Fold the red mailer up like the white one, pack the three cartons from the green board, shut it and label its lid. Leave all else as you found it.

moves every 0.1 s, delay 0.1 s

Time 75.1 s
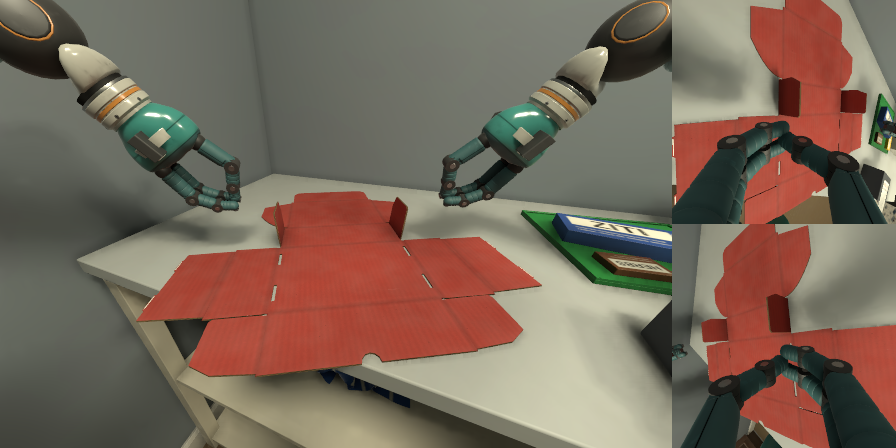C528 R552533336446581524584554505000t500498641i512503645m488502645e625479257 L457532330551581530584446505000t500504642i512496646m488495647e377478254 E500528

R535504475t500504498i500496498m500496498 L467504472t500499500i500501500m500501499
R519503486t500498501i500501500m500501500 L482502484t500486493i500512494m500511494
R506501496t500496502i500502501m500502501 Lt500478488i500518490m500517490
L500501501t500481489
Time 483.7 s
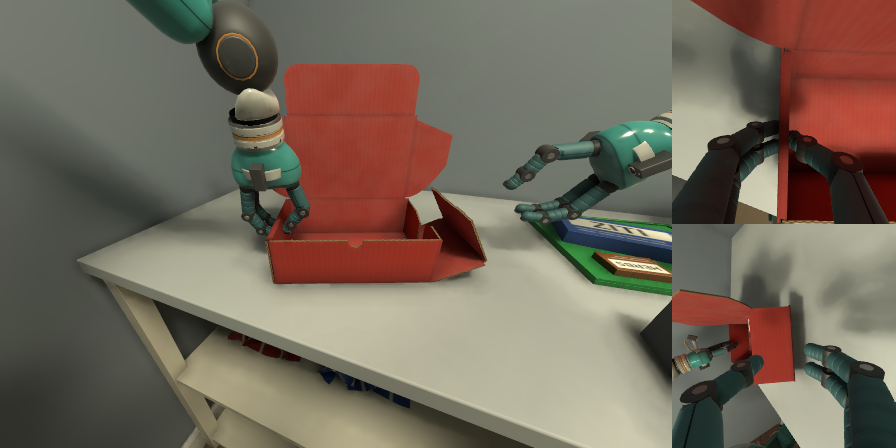C528 R575532334425561525563578500044t500469645i512530647m488530647e632475248 L479545332500596527600500498003t500510645i512490646m488490646e433439283 E500528

L500500500
hold
R499501500
R495508500500500502500
R490515500500500503500 L500501500
R488519500500500504500
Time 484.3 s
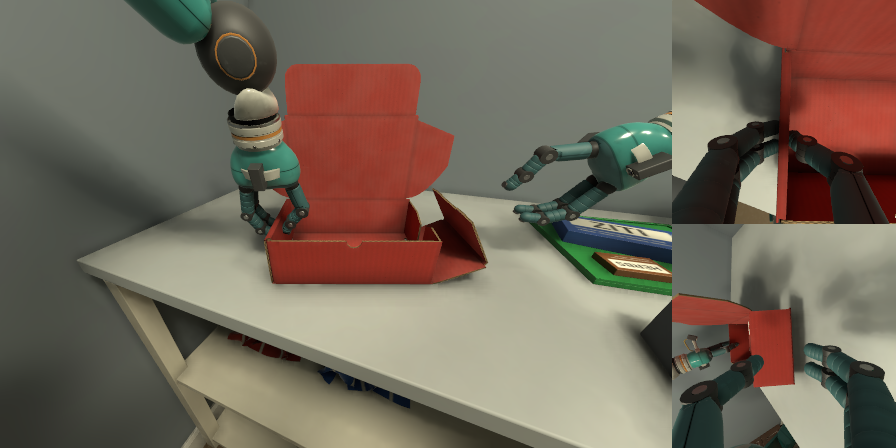C528 R573534334424559525561579500044t500469645i512530647m488530647e631478249 L479545332500596527600500498003t500510645i512490646m488490646e433440283 E500528

R488518500500501504500 L500501500
R488519500500501504500 L500502500
R488518501500500504500
R490516501500500503500
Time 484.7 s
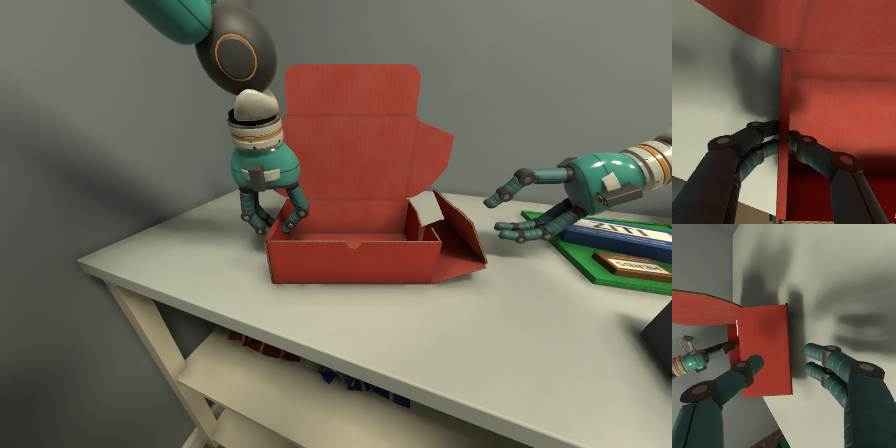C528 R568542334420555526556583499044t500469645i512530647m488530647e629485250 L479545332500596527600500498003t500510645i512490646m488490646e433440283 E500528

R492512500500500502500 L500503500
R495507500
R498503501500501501500 L500504500
R499501501
